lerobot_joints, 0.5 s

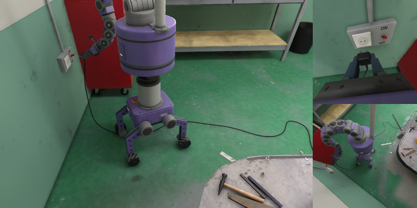R joints 87 30 -14 27 147 25 -10, 362 -427 224, 81 -31 -50, -36 -93 0, 35. Torso joints 65. Base. Camera 388 1137 906, -28 -73 -62, -93 37 -2
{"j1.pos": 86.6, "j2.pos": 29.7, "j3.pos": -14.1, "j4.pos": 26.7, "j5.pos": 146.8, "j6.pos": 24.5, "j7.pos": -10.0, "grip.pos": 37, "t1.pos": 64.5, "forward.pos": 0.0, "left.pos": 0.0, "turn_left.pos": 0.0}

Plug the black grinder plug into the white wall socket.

{"j1.pos": 60.5, "j2.pos": 32.3, "j3.pos": 3.5, "j4.pos": 22.8, "j5.pos": 137.3, "j6.pos": 22.0, "j7.pos": -6.3, "grip.pos": 27, "t1.pos": 64.9, "forward.pos": -0.4, "left.pos": -0.1, "turn_left.pos": -0.1}
